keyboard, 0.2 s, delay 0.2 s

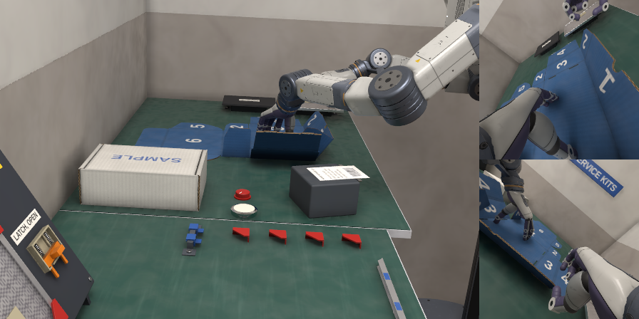R 270 439 1801, -40 91 -6, -90 -41 -15, 20, tips 16 23 107, 17 71 108, 6 44 72, -10 40 65, -21 40 58. L 135 505 1584, -2 100 2, 33 2 -94, 96, tips 16 10 123, 21 -106 124, 4 -110 125, -13 -107 122, -28 -104 102. Camera 520, 2 33 94, 100 -5 0

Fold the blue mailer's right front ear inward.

R> f3 z6 L> x8 middle 0 1 0
